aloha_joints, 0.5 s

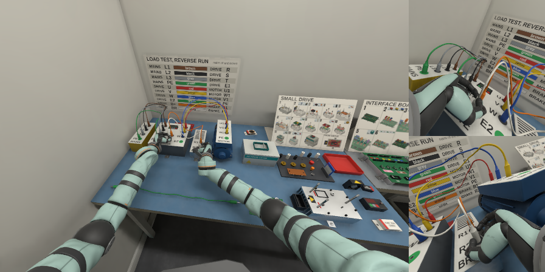R joints 43 11 -40 65 -21 -55 166, 663 -53 60, 74 53 -41, 58 -81 1, 11, tips 15 23 90, 15 56 92, 6 37 62. L joints 41 11 -13 64 13 -23 96, 705 102 113, 57 -75 -33, -80 -60 -2, 0, tips 16 -31 89, 16 -44 90, 5 -38 52. Torso joints 267. Base. Head -7 36. Camera 126 -13 603, 75 -10 -66, -12 -99 1
[0.724, 0.189, -0.223, 1.113, 0.226, -0.409, 1.671, 0.00, 0.016, -0.031, 0.089, 0.016, -0.044, 0.090, 0.005, -0.038, 0.052, 0.754, 0.187, -0.706, 1.136, -0.358, -0.967, 2.895, 0.13, 0.015, 0.023, 0.090, 0.015, 0.056, 0.092, 0.006, 0.037, 0.062, 0.267, 0.000, 0.000, 0.000, -0.121, 0.620]

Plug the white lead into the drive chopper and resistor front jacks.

[0.706, 0.203, -0.241, 1.157, 0.216, -0.448, 1.716, 0.12, 0.014, -0.022, 0.090, 0.014, -0.057, 0.091, 0.005, -0.037, 0.059, 0.750, 0.189, -0.704, 1.152, -0.353, -0.976, 2.889, 0.13, 0.015, 0.023, 0.090, 0.015, 0.056, 0.091, 0.006, 0.037, 0.062, 0.266, 0.000, 0.000, 0.000, -0.120, 0.621]
